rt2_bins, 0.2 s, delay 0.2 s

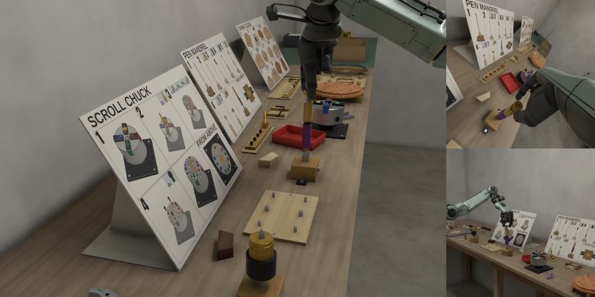R 564 -347 222, 0 -1 -100, -20 -98 1, 14, tips 14 32 149, 28 76 150, 8 54 83, -13 50 75. Base. Camera 768 598 468, -1 -92 -38, -100 2 -2

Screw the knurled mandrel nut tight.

0 128 128 128 128 128 128 255 134 135 128 124 122 126 128 128 128 128 128 128 128 128 128
